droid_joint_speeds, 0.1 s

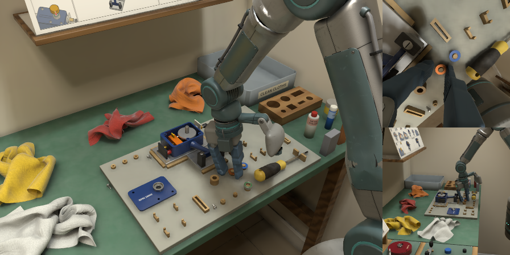R joints 11 30 118 -10 43 -116, 441 -108 29, -21 -9 -97, -89 -39 23, 28. Torso joints 113. Base. Camera 13 436 695, 59 -53 -60, -66 -75 0

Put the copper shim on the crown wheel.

[0.02, -0.01, 0.01, 0.02, -0.04, -0.03, 0.69, 0.000, 0.000, 0.000, 0.00]
